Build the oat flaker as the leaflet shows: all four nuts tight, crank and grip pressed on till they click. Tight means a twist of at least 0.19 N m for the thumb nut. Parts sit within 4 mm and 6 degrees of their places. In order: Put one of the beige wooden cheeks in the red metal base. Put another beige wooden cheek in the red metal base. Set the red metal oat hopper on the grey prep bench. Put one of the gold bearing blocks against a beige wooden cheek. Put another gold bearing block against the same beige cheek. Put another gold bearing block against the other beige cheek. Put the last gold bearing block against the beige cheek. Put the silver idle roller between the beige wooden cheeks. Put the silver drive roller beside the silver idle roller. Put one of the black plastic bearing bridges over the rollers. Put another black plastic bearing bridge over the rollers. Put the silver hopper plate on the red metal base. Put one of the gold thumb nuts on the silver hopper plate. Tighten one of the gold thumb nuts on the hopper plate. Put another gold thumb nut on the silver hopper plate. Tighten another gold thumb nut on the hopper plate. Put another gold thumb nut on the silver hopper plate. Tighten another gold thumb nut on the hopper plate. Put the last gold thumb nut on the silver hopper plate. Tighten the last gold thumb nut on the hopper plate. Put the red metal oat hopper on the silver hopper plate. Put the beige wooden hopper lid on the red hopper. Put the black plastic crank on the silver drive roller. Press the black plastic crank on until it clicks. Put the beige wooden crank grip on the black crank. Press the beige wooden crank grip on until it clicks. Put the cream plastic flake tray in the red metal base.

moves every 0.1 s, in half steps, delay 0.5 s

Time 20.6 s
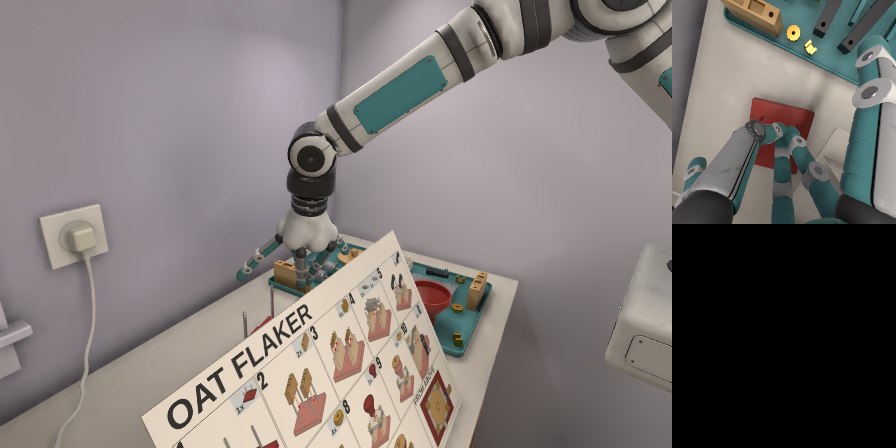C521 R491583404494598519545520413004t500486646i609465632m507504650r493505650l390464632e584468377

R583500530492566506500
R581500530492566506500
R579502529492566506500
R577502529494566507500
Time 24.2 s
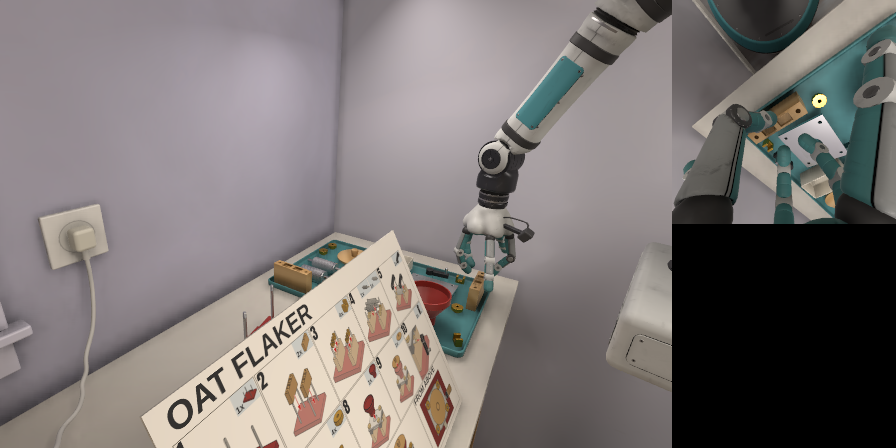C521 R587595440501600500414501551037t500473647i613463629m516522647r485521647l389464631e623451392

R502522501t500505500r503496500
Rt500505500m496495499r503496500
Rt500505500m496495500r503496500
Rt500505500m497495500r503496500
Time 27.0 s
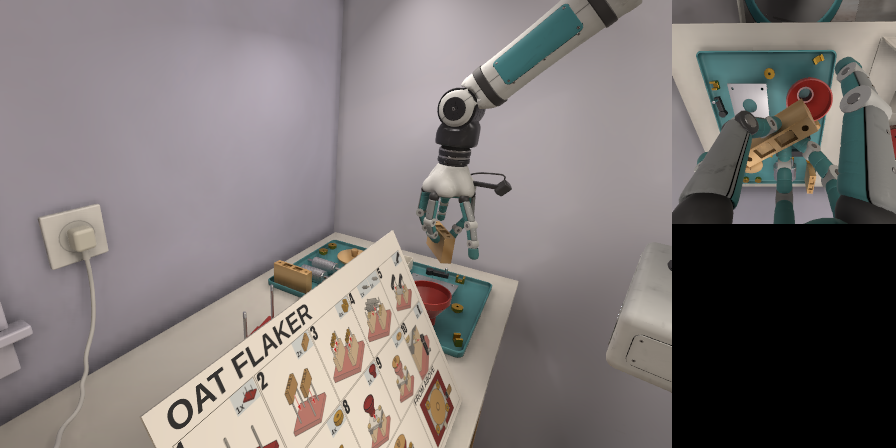C521 R551570426500600501403500477019t500481647i589471645m509514646r491514646l400467640e622448380

R405492460499450502500
R406494458499452502500
R404496457500454500500
R404500457500458500500
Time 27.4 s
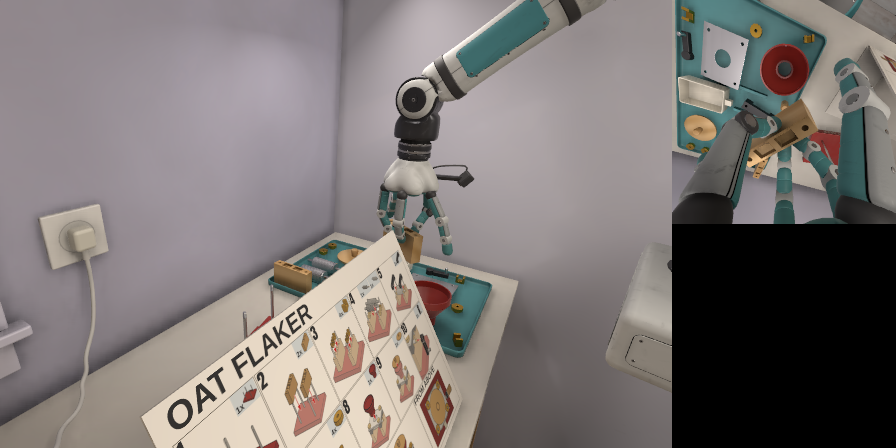C521 R533568418500600501416501446019t500481647i589471645m509514646r491514646l400467640e611452380

R405504460499462502500
R409512461499466502500m498488495r501489495
R417522463499470502500
R439532474499478502500
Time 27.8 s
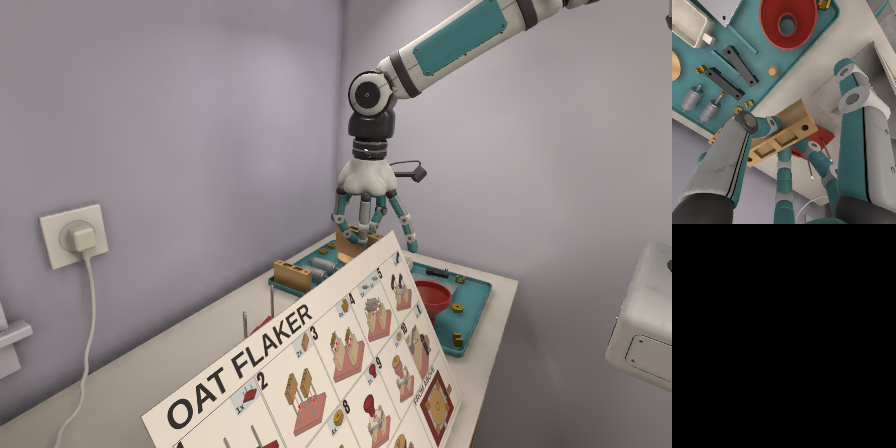C521 R511567409500600501441501420019t500481647i589471645m509514646r491514646l400467640e598458380

R470536487499488502500
R495528496
R502512499
hold
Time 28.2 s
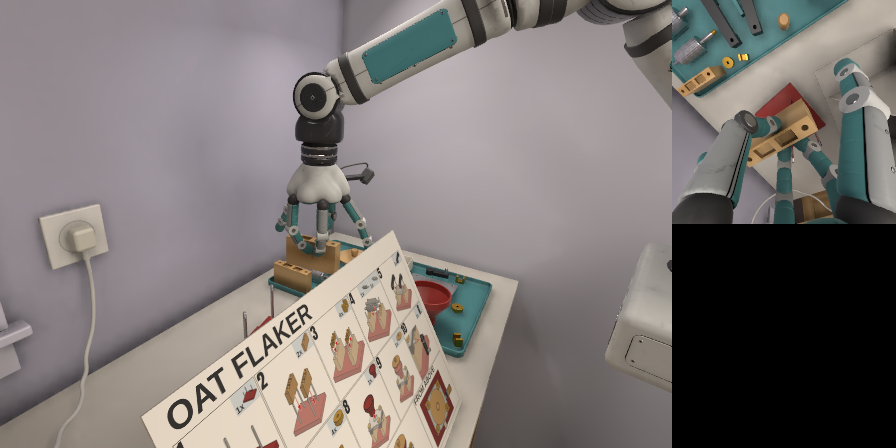C521 R489571399500600500466501406019t500481647i589471645m509514647r490514646l400467640e584469379

hold
Rt500515492m499488495r500490496
hold
R504496501
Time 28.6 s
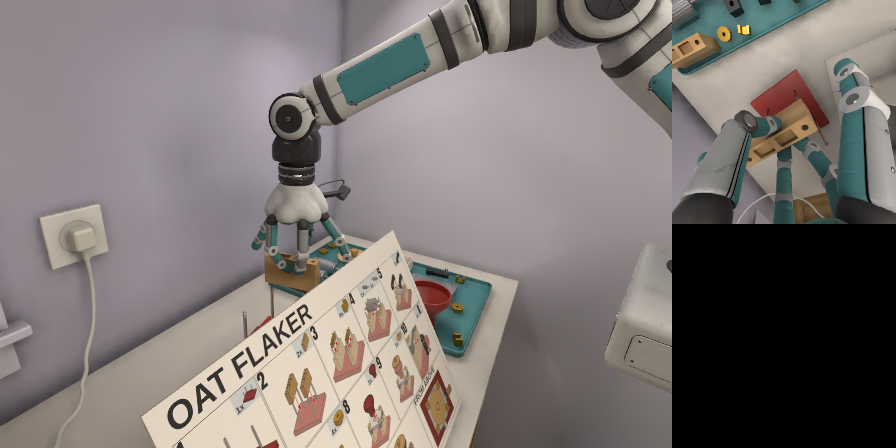C521 R487576399500600500469500405019t500481647i589471645m509513647r490513646l400467640e579473379

hold
R504496501
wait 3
R505498497502498501500
R506500495502498499500
R503502497m500488495
R502504501
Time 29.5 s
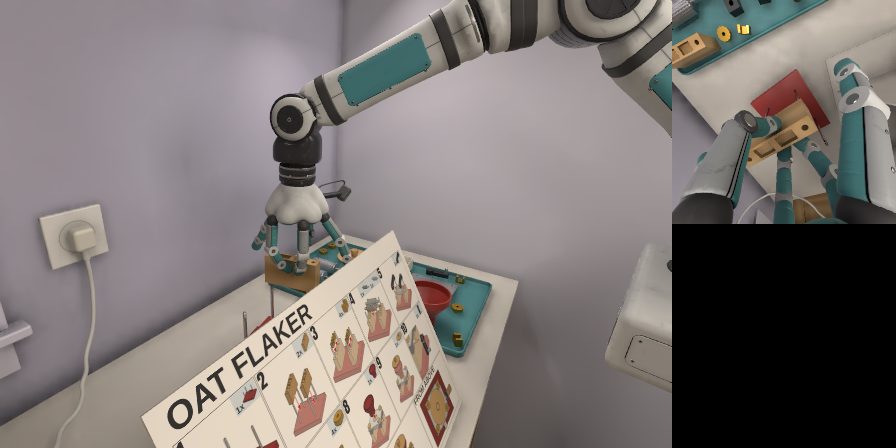C521 R487576399500600500469500405019t500481647i589471645m509514647r490514646l400467640e579473379

R504506501
R504508501
R504510501
R502510501
R502498501m500488495r499490496
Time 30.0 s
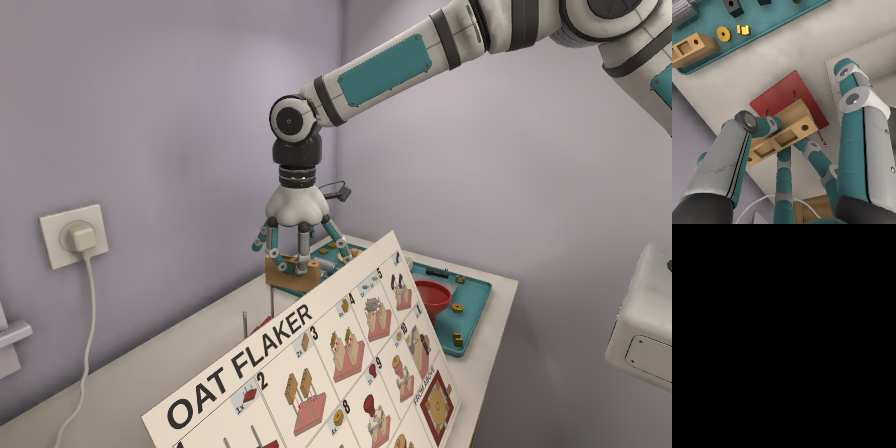C521 R487577398501600501469501405019t500481647i589471645m510513647r490514646l400467640e579474379

hold
hold
R504498499
hold
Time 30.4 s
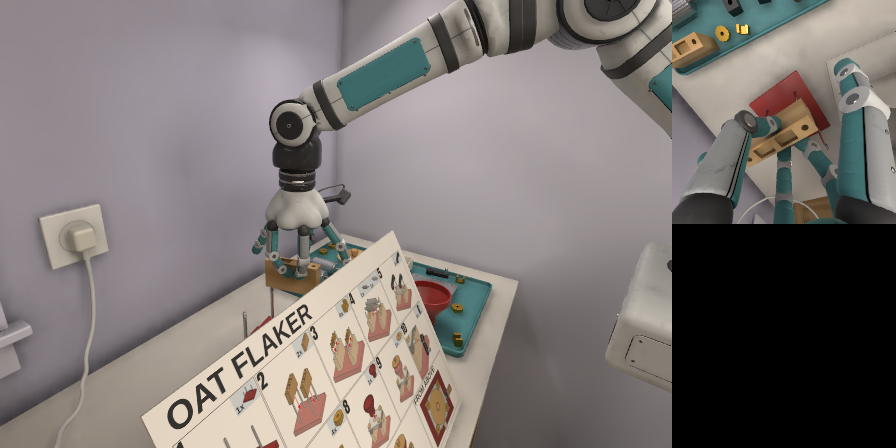C521 R487578398500600501469501405019t500481647i589471645m510513646r490513646l400467640e579474379

hold
R504494499
R504490499
hold
R502494501
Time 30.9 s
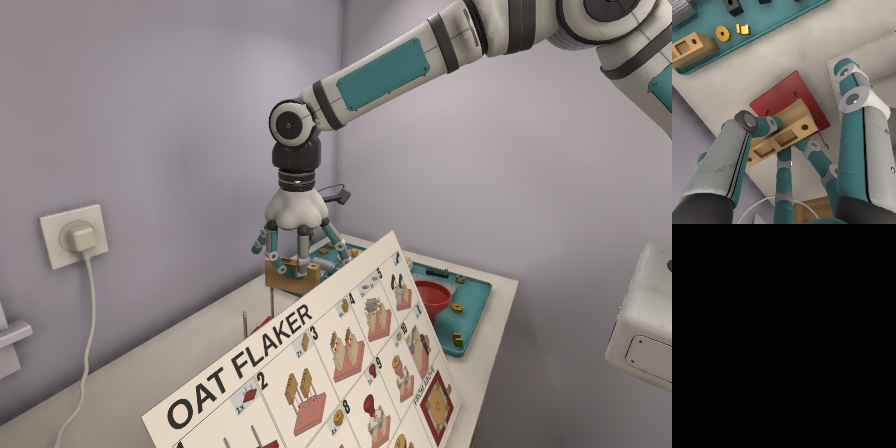C521 R487578398500600501469501405019t500481647i589471645m510513647r490513646l400467640e579474379

hold
Rt500516491m501488495r498490496
hold
R501498498501502502500
R499498496
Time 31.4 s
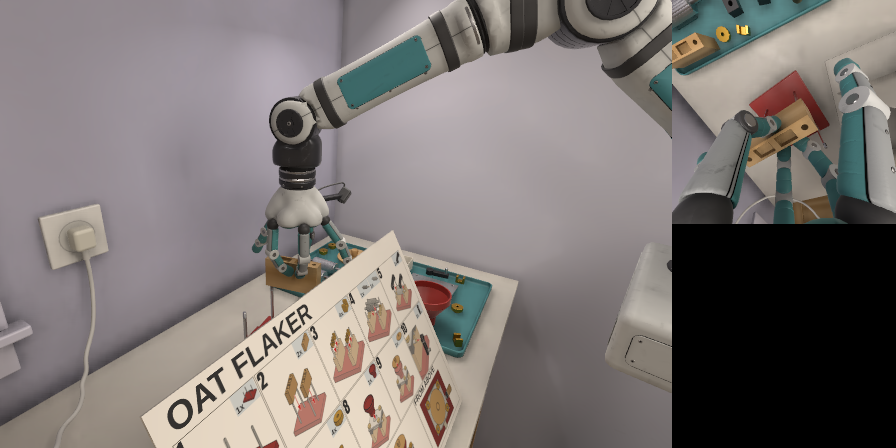C521 R487577398501600501469501405019t500481647i589471645m510513647r490513646l400467640e579474379

R501496496502502501500
hold
R502502501
R502506501
R502508499
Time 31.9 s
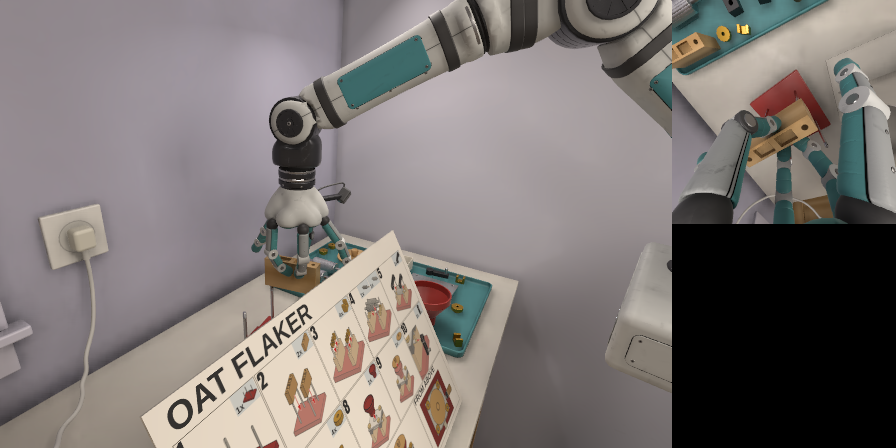C521 R487577398500600502468502405019t500481647i589471645m510513647r490513646l400467640e579473378

R504510499
R504510501
R502504501
hold
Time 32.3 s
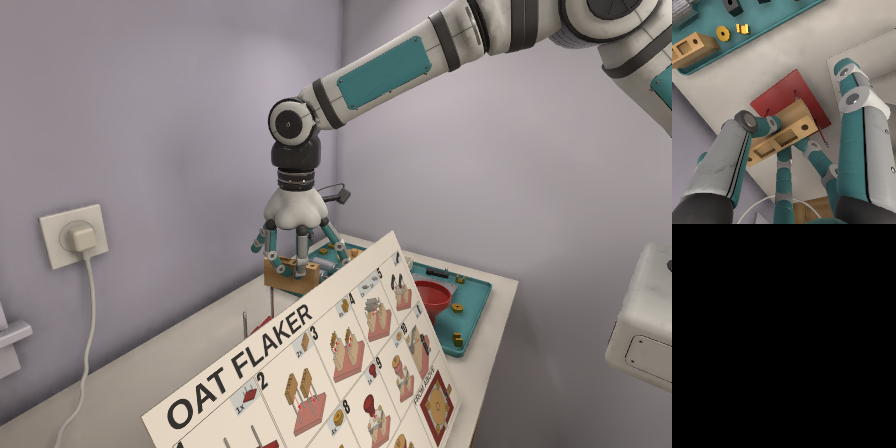C521 R487578398500600503468502405019t500481647i589471645m510513647r490513646l400467640e579474378

hold
Rr497490497
hold
R504498501498500499500
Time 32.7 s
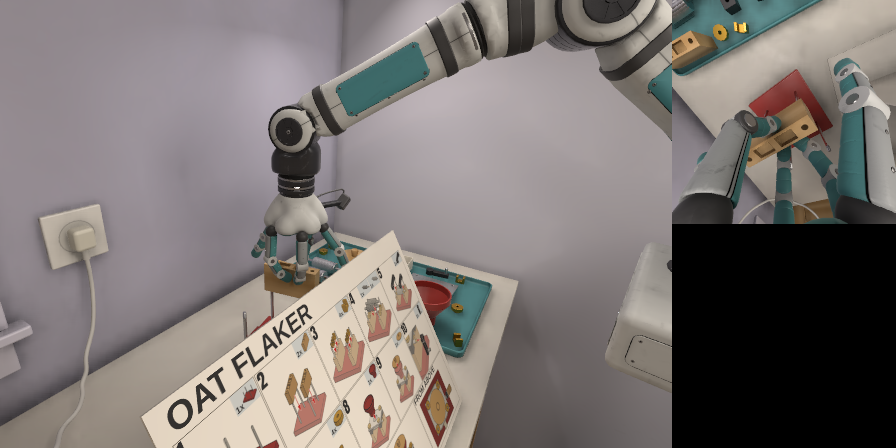C521 R487580398500600502468502405019t500481647i589471645m510513647r490513646l400467640e578475378

R504502499
R504514501
R502526501
R502536501
R502542499
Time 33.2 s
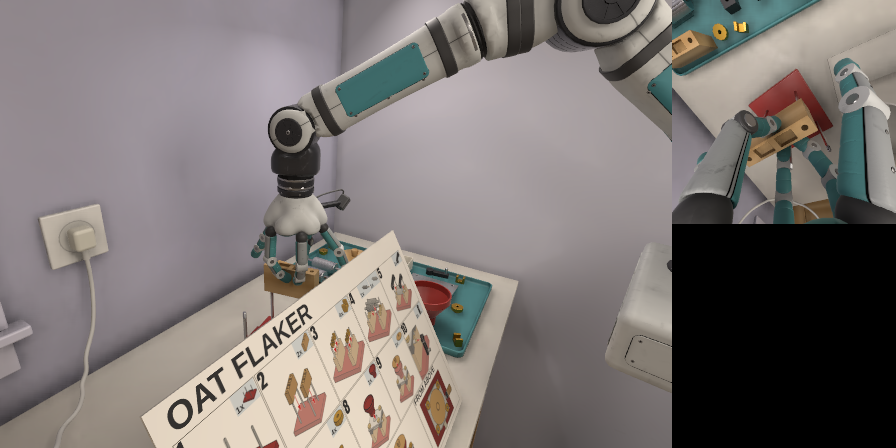C521 R487580397500600502468502405019t500481647i589471645m510513647r490513646l400467640e578475378

R504544499
R504542501
R504544501
R502542501
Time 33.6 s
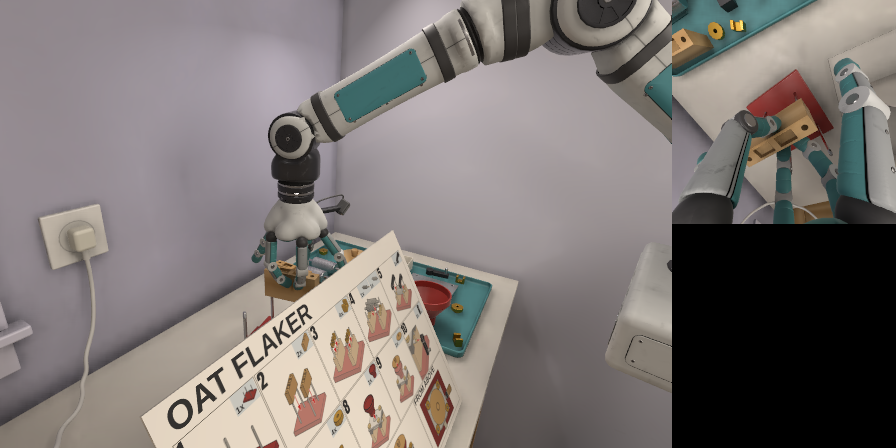C521 R487586397500600502468502405019t500481647i589471645m510513647r490513646l400467640e576477379

R502536499
R502526501
R504514501
hold
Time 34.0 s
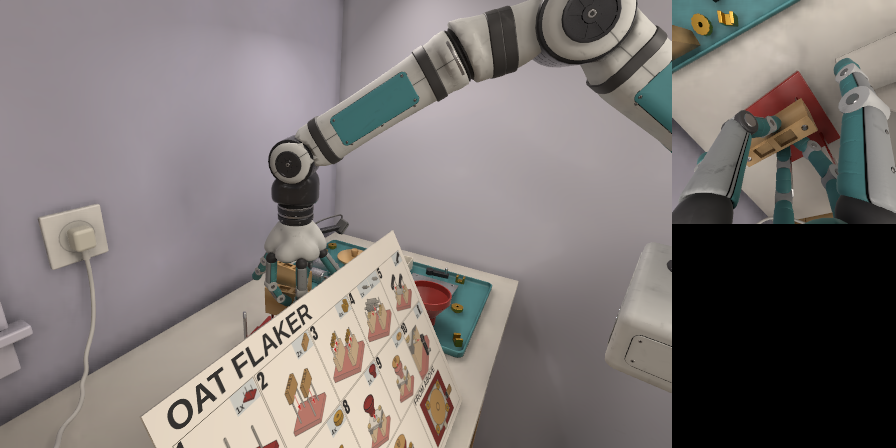C521 R487596397500600502468502405019t500481647i589471645m510513647r490513646l400467640e573481379

hold
R499498504500494500500t500520488i501500499m500486494r499488495
R495498509500490500500t500527482m496480489r504482490
R494498513500488500500t500528480m495479488r505481489
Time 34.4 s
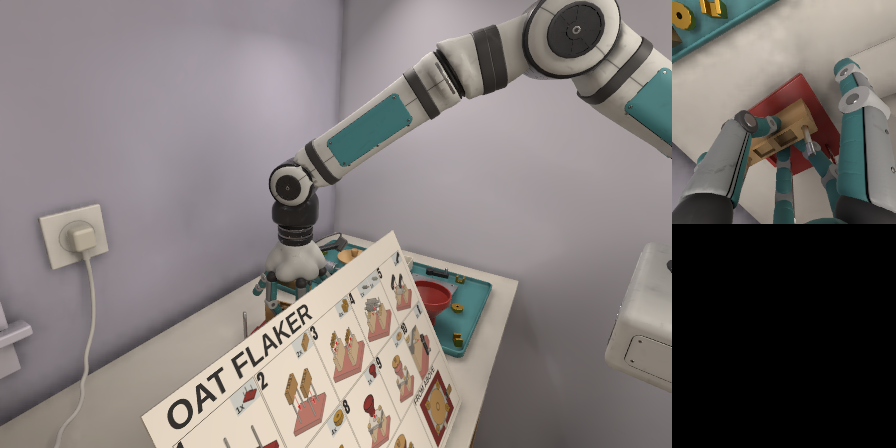C521 R487602397500600502468502405019t500481647i589471645m510513647r489513646l400467640e571484380

R492496519499486502500
R488496521501486502500
R487496523501486502500m495476487
R484496525501486502500t500523486i499500501m486479485r511482487
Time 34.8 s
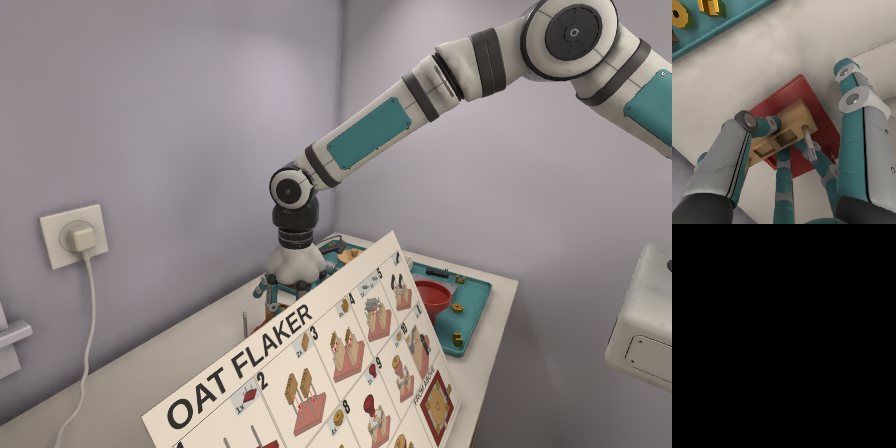C521 R486602398501600501472502404019t500482646i589471645m510514647r490513646l400467640e571485380

R484496527501486502500
R484496527503488503500
R487496523503488503500
R488496521
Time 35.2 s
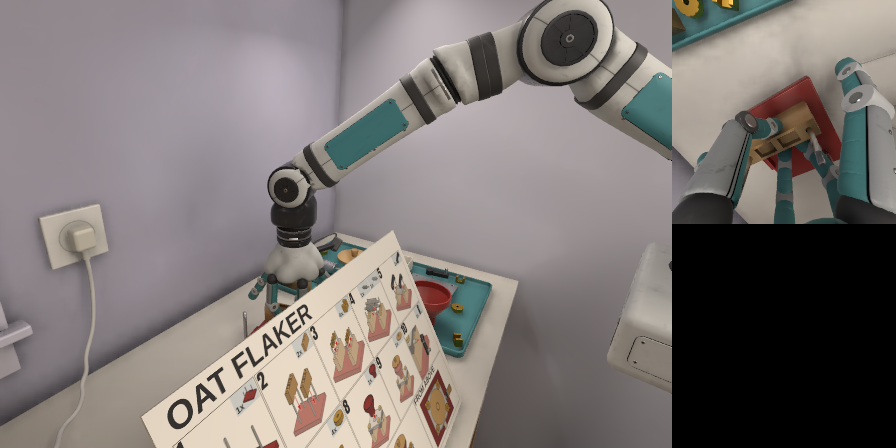C521 R486602399501600500481501402019t500484645i590471645m510517647r492515646l400467640e570486381

hold
hold
hold
hold
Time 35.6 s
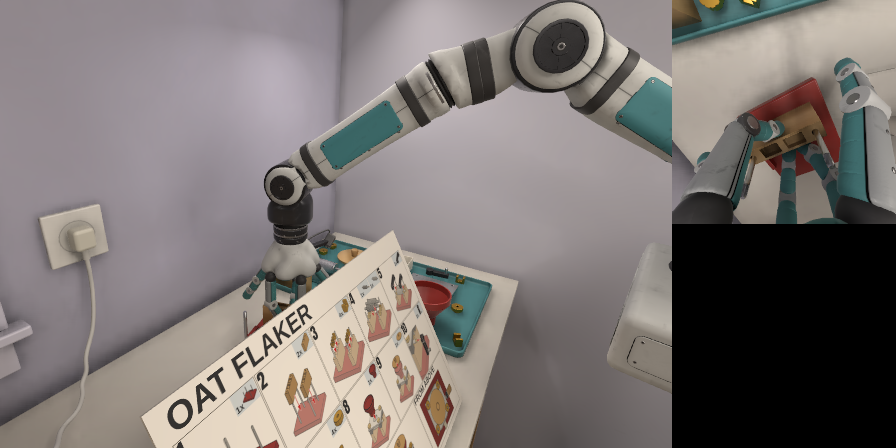C521 R484602402501600501488501401020t500487644i589471645m508521648r495519646l400467640e569488382

hold
hold
R500496508
hold
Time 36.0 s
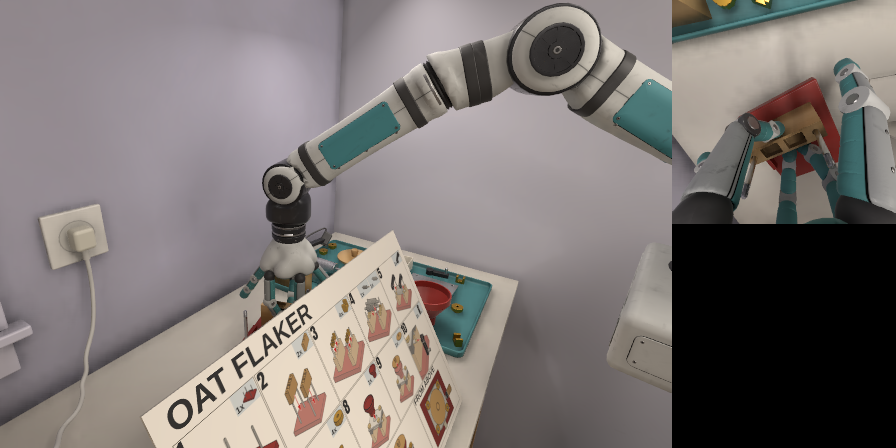C521 R483602403500600501491501400020t500488644i589471645m508521648r495519646l400467640e569488383

hold
hold
hold
hold
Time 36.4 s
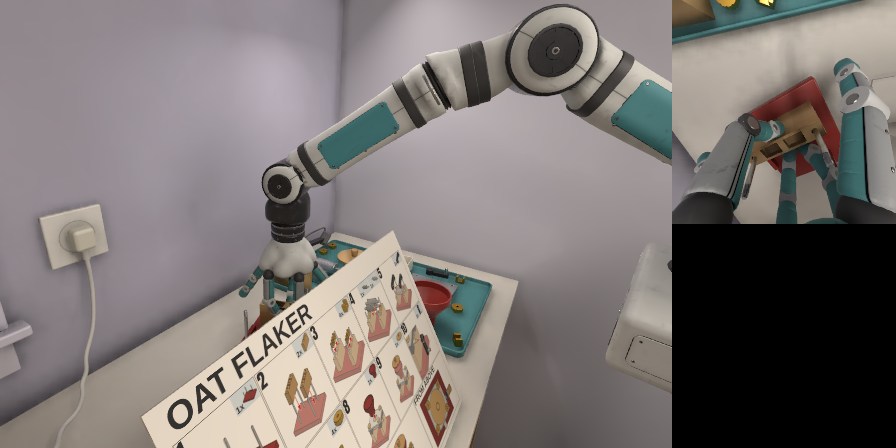C521 R483602403500600501491501400020t500487644i589471645m508520648r496519646l400467640e569489383

hold
R499496510500496500500
R496496515500490500500
R492496521502488501500
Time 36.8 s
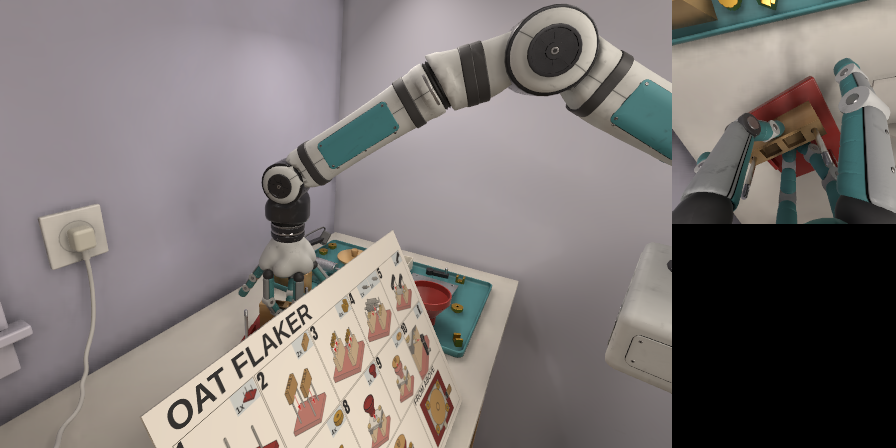C521 R482602404500600501491501400019t500487644i589471645m508520648r495518646l400467640e569488383

R489496524502488501500
R486496525501488502500
R484496527501488502500
R480496525503488503500
R476496524503488503500
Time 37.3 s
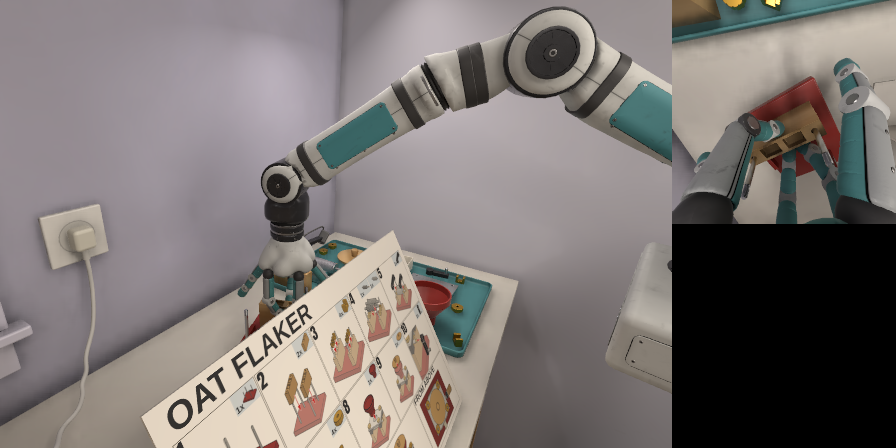C521 R482602404500600501495501400020t500487644i589471645m508520648r495519646l400467640e568490384

R474496524503488503500
R473496521503488503500
R478496519
hold
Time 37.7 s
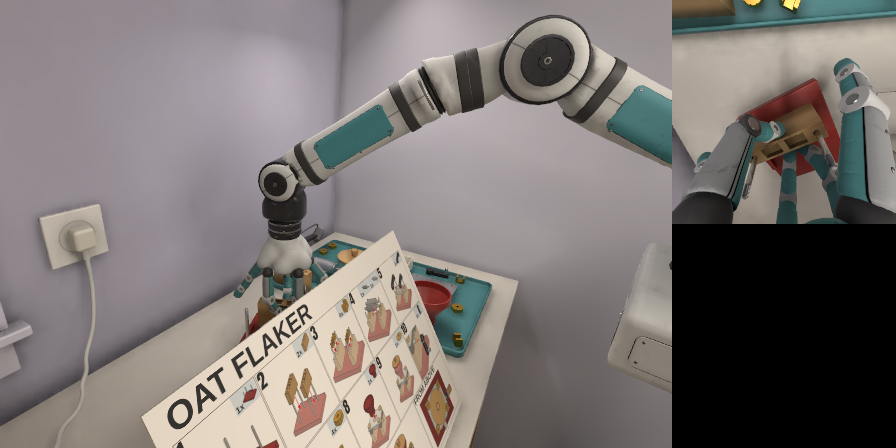C521 R481602406501600500504500400021t500489644i589471645m508522648r496520646l400467640e567492385

R495496511
R502496507t500513491m489479488r507483490
R505498506t500505497m496492497r502493497
Rt500500499m500501500r500501500
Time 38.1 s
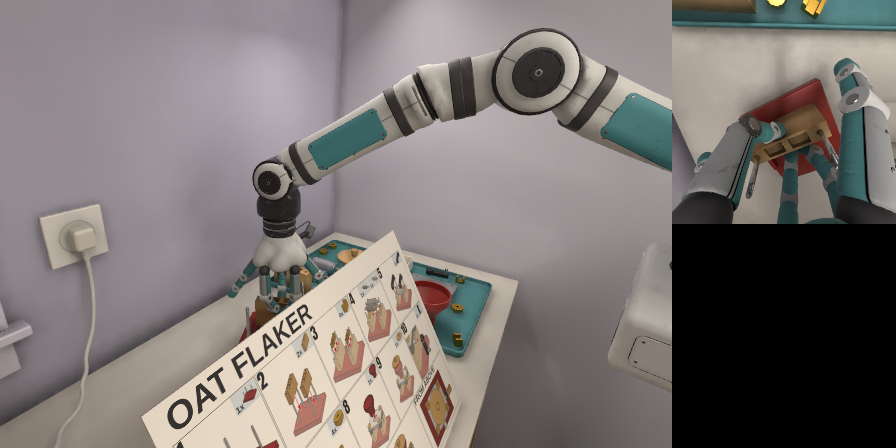C521 R478603408501600501512500401022t500489643i589471645m509523649r498521646l400467640e566496386

Rt500500499m501501500
Rt500500499m501501500r500501500
Rt500499500r500500499
R504496501t500497500m502501499r499501499
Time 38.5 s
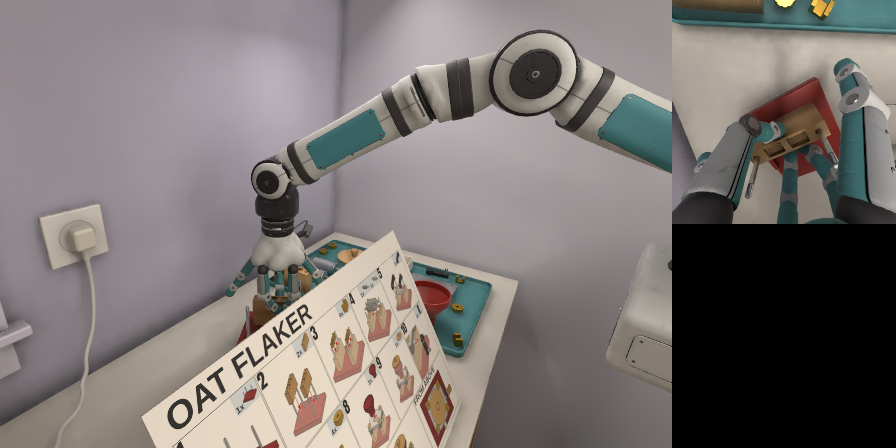C521 R477602409500600501512501401022t500488644i589471645m509522649r497521646l400467640e566494385

Rt500492501i508497496m504501498r494502499l496499497
Rt500491503i513496492m504498498r491500500l493498495
Rt500492503i518494489m504496498r491498501l493498494
Rt500495502i515495489m503495498r494497501l493498494
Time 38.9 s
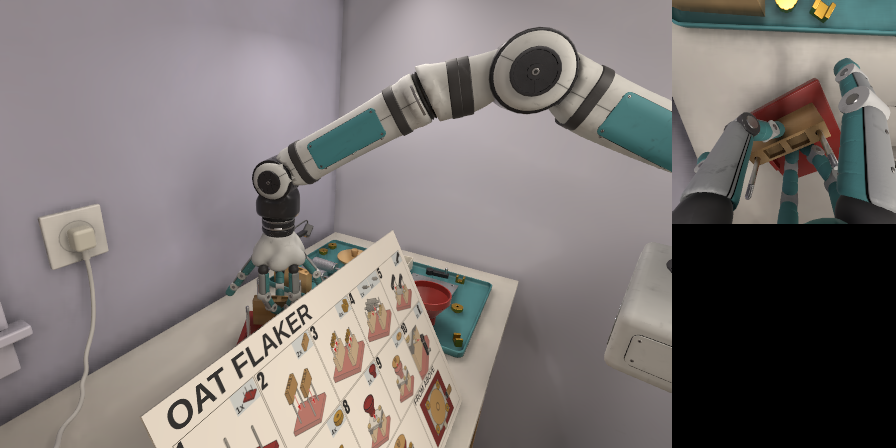C521 R477603410500600502512502401027t500487643i589471645m510526649r496524647l400467640e566494386

Rt500497501i511496491m503493498r498497501l493498494
Ri507498494m503493498l494498495
Rt500499500m502493498r500498500l496499496
Rm501493498
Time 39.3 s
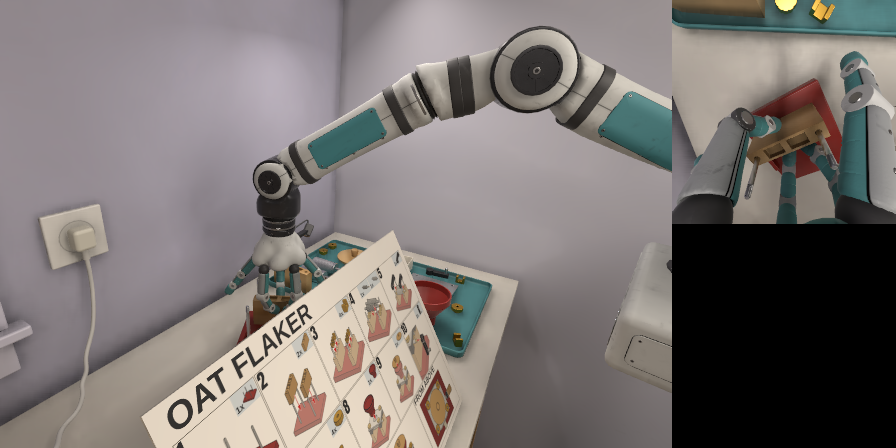C521 R478602410500600502512502401036t500478646i600467639m514526647r488524646l395466636e567494385

Rt500502500i501500499m502497499r501497499
R503498497t500505500m501499500r503494499l498499498
R503498490m501500500
R503496490t500505500r500499500
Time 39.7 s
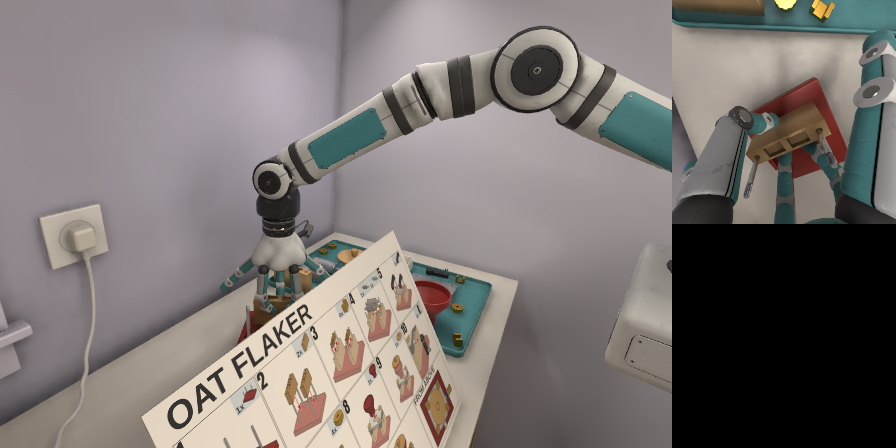C521 R478602409500600502512502401036t500476647i612464630m516523647r486521647l388464630e567494385

Rt500505500r499502500
Rt500505500
Rt500501500r501499500
Rt500510494i497501502m494493496r506491495l499500499
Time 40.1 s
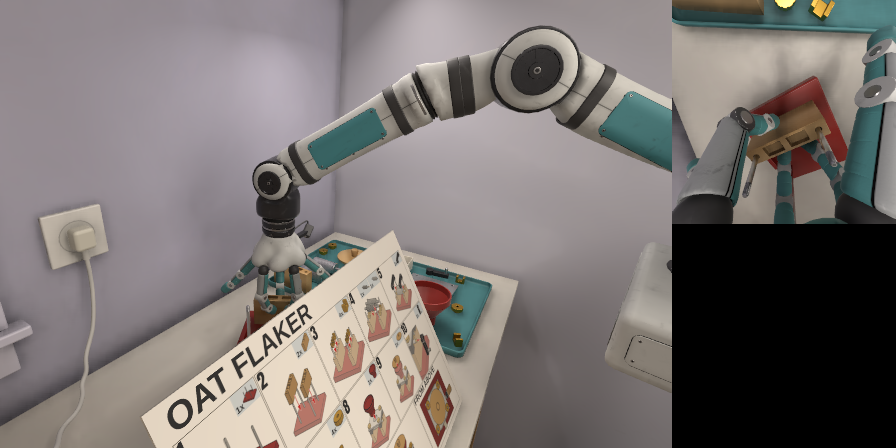C521 R478602408500600502512502401030t500480647i613464629m517522646r488517647l390464632e566494385

Rt500519487i495502505m489485492r512484490l502501502
R495498503499498502500t500525482i494502505m486481488r514480486l505502504
R490496505499496502500i494502505m490484491l507502505
R485496508500496500500i494502505m493485492r511480487l507502505
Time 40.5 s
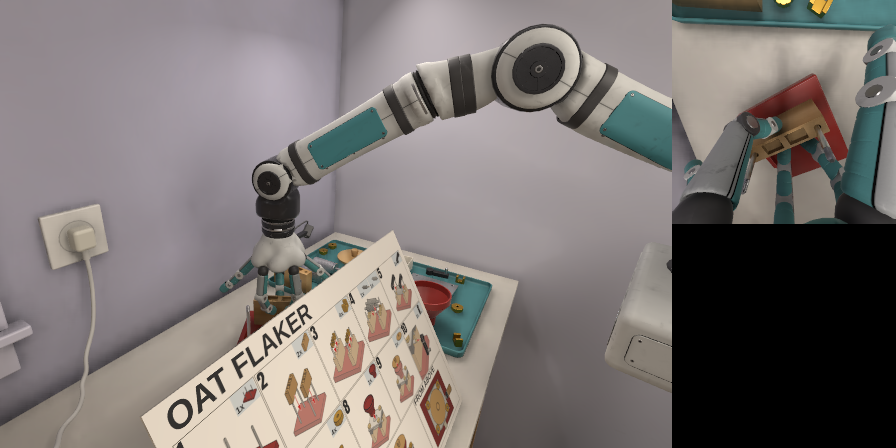C521 R478602408500600502512502401029t500483647i613464629m517523646r487518647l389464631e567493385

R480496511500496500500i494502505m495484492r510479487l506502504
R478496512i494502504r508478487l506502504
R477496514501498502500t500521485i494502504m495482491r506477487l507502504
R482494511i493502504m495481490r503475487l507502504
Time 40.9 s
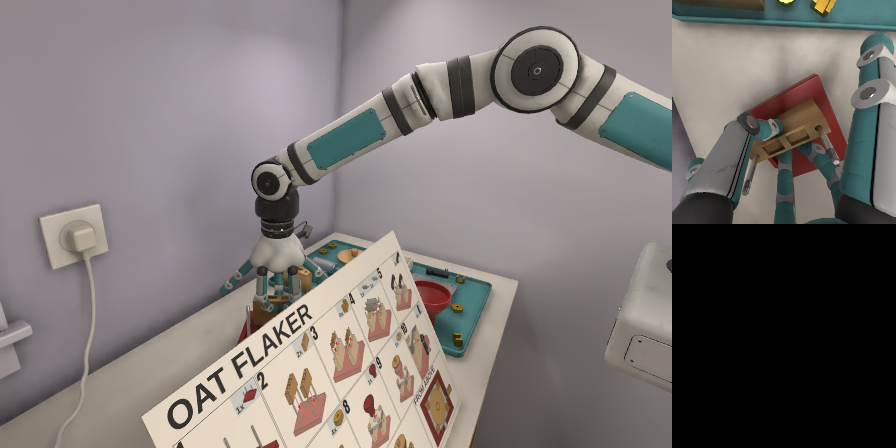C521 R477603408500600501514501401020t500486645i606466635m510519644r491517645l396466636e566495385

R487494509501498504500i493502504m491482489r507478487l507502504
R496494505i493502504l507502503
R503494503t500516489i496501502m493486492r507485491l504501502
Rt500506497i501500499m498495498r502494498l499500499
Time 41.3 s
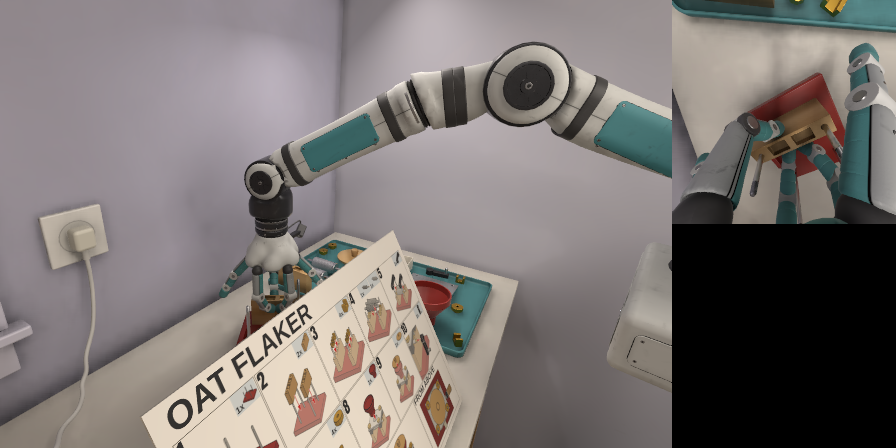C521 R474603409501600501515501401021t500487644i600468640m511520645r496519645l402468640e564500386

Rt500499500i504499498m501500500r499500500l495499498
Rm501500500r499500500
Rt500499499m501500500r499500499
Rm501500500r499500499
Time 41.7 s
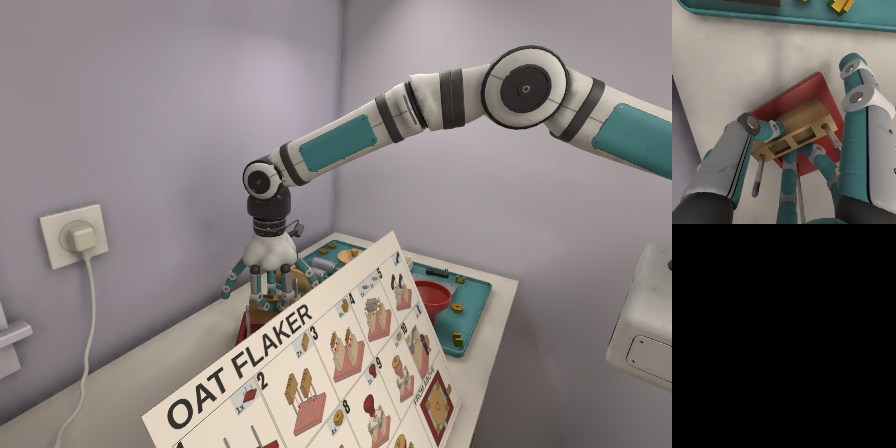C521 R473603410500600501516501401021t500487644i592470644m510520644r496519645l410471644e564499386

Rt500497500m503502500r498501500
Rt500497500m504503500r497502500
hold
hold
R502498499t500498501i503499498m500499500r499500500l497499498
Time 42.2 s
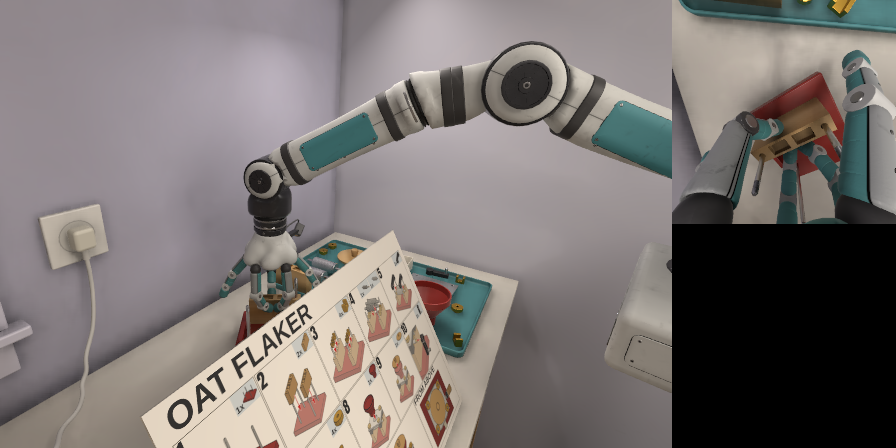C521 R473602410499600501516501401026t500485644i597469642m512523645r495521645l405469642e565498386

Rt500494502i509497493m501499501r496499501l490496493
Rt500493502i512496491r494499501l487496491
Ri511496491m501499501r494499501l488496491
Rt500497501i507497494m500498501l491497493
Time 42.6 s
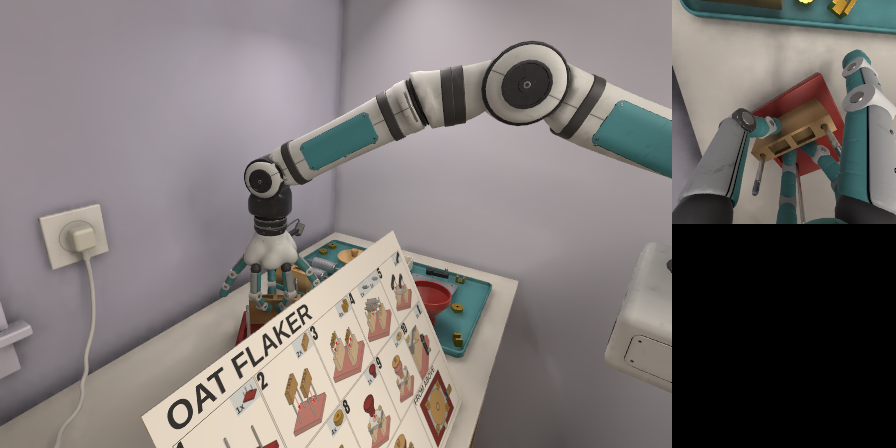C521 R473602410499600501516501401032t500482644i597469641m515525645r492523645l404469642e565498386

R504494501t500498501i505498496r498500501
R504472501m499498500l497499497
R502446501t500499500
R502416499m499498500l499500499
R505400504500502500500m500498500l496499496
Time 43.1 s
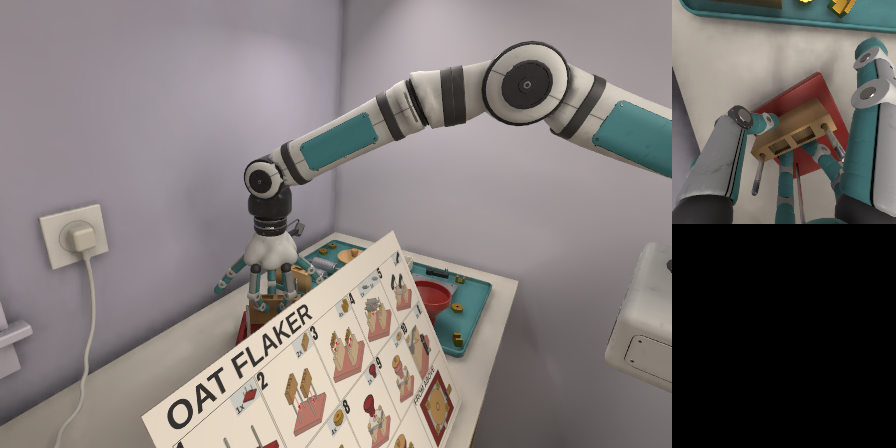C521 R473602410499600501516501401037t500475646i609465632m516524646r486521646l391465632e565498386

R513406527505518504500i501500499m500499500r499500500l496499496
R524428555508536507500
R533462580512552510500l497499497
R539492595513560512500
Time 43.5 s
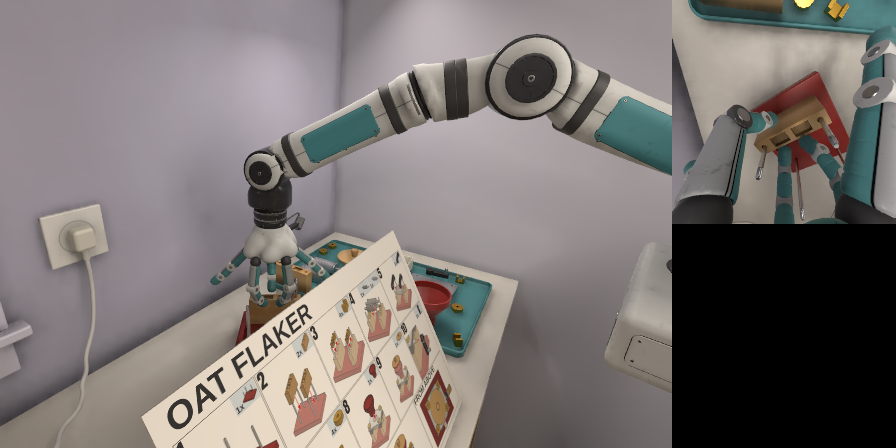C521 R473592410499600501516502401037t500474647i612463630m515522647r485522647l391465632e567493385

R539516601514562517500
R535532596513560518500
R522554575510546515500
R508574550505530510500
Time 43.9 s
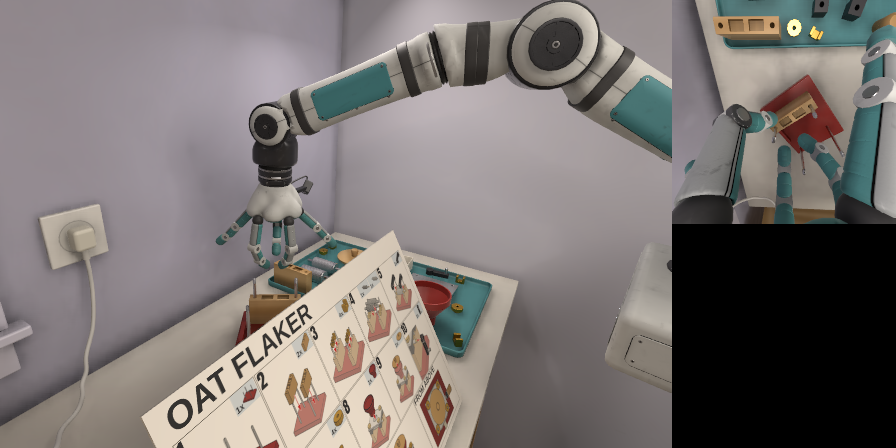C521 R476578418496600506498506400037t500474646i613463629m516521647r484522647l390465632e573483387

R500570529503514505500
R498548514
R501522504
hold
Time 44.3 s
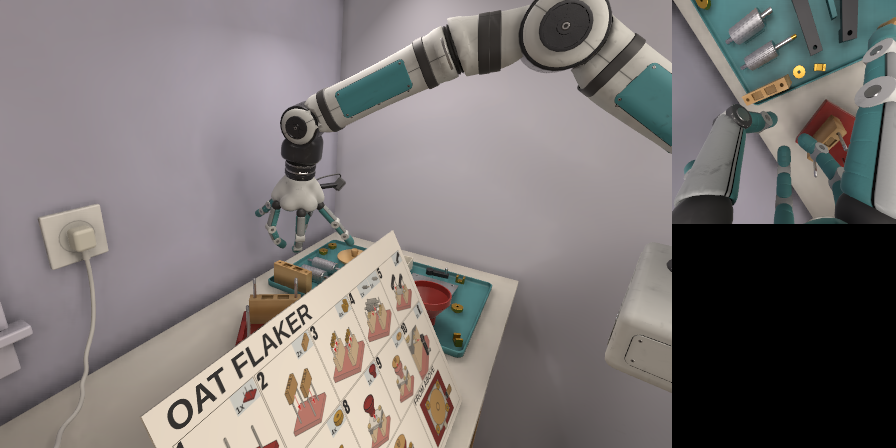C521 R483584440489598519451512414037t500474646i613463629m515521647r484522647l389464631e577482393

hold
R501510504
R499526510
R499536512
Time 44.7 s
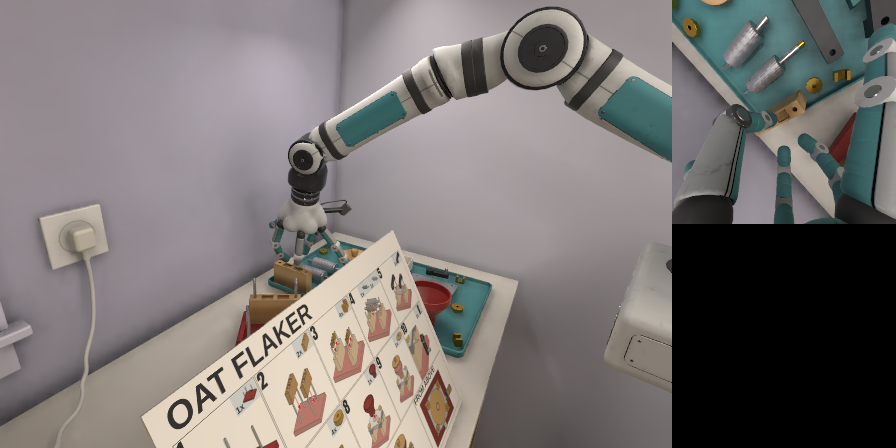C521 R483596445489597521446512417037t500474646i613463629m515521647r484522647l389464631e574488396

R497536510t500501500m499498500r501498500l498499498
R498530508502500501500t500505500m497496500r503495500
R500524506m497496500
R501512502t500505500m497496500r504495500
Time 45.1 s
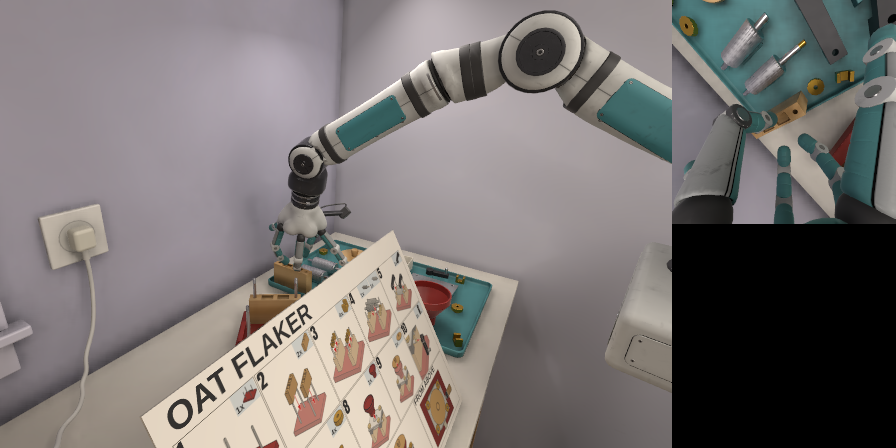C521 R483599446489597521446512417037t500474646i613463629m515521647r484522647l389464631e573490396

Rt500505500m497495500r504495500
Rt500505500m497495500r504495500
Rt500500499m496495500r504495500
Rt500505497i499500501m497496497r503496497l501500500
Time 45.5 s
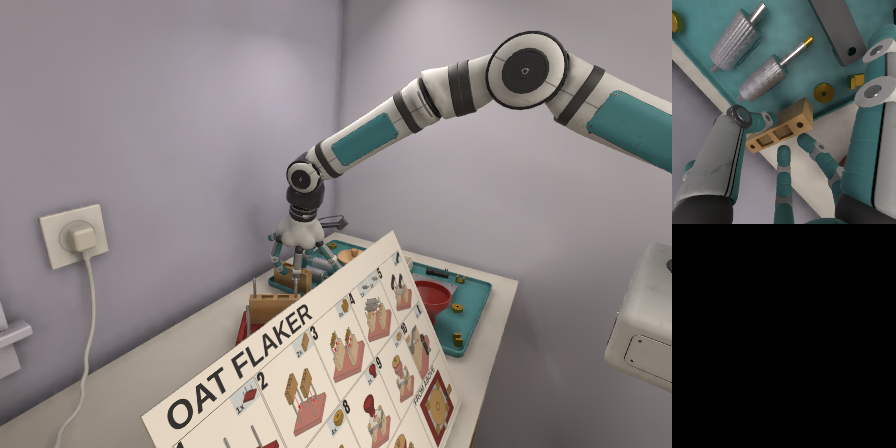C521 R482606447489597522446512417030t500477647i613463629m514519647r486519647l388464630e570495398

Rt500510495i494502505m495493495r504493495l503501503
Rt500515492m495492493r505491493l506502505
Ri494502505l506502505
Rt500514493i494502505m496491495l507502505
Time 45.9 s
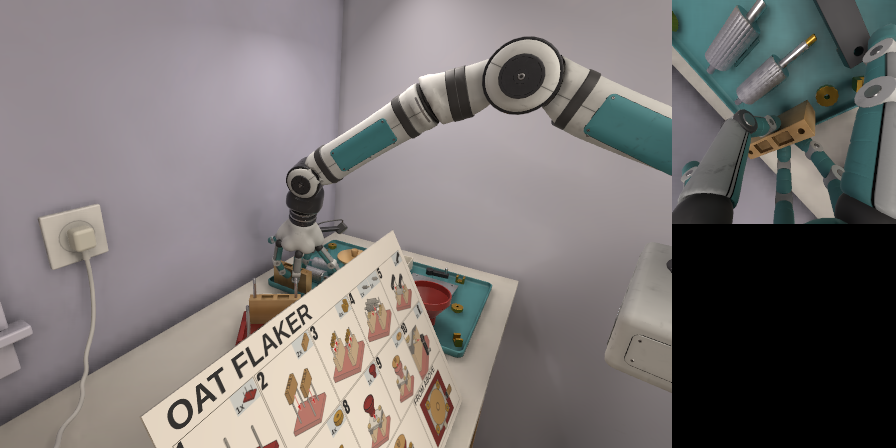C521 R482606448489597522446512417023t500480647i613463629m511516648r489515648l388464630e570495398

Ri494502505r504490495l506502505
R502494501i494502504m497490496l506502504
R502476499i494502504l506502504
R505456491500496500500i494502504m497489495r503489494l503501502
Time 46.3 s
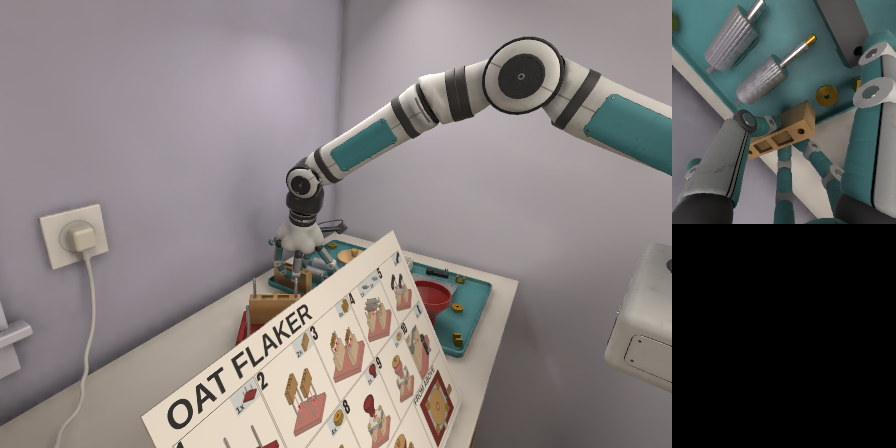C521 R482607448489597522446512417019t500481646i608465633m509514646r491514646l394466635e570495398

R505440468500488500500i493502504l504501502
R504432445500480500500i493502504m498490495
R502430430500476500500i494502504r501490496l503501502
R501432425498474499500i494502503m500490496l504501502
